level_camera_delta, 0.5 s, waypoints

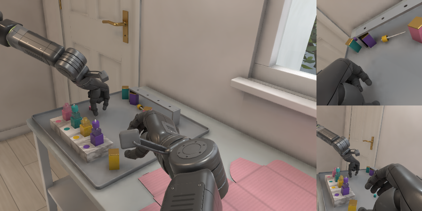R -40 314 460, -54 70 47, 10 -50 86, 36, tips 15 21 124, 21 72 125, 4 72 125, -12 73 122, -28 75 109. L -186 438 834, 0 100 0, -43 0 -90, 20, tips 15 -23 125, 15 -71 126, 6 -43 74, -10 -40 66, -21 -39 59. Base. Camera 472, 2 44 90, 100 -5 0

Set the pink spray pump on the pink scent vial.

R500500500500500500501t500500500i500500500m500500500r500500500l500500500 L500456500500500500501t500500500i499500500m500500500r500500500l500500500 B500500500
